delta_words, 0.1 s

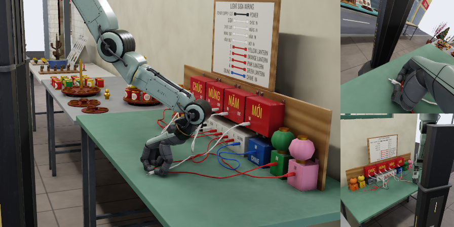R -42 549 1429, -14 98 -15, -72 0 69, 0, tips 22 43 128, 25 68 130, 8 52 87, -14 49 77. Base. Camera 546, 0 23 97, 100 -2 0

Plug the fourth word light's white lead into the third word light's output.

R right 2 up 4 tipaway 0t500503499i500497499m500500500r500500500 B500500500
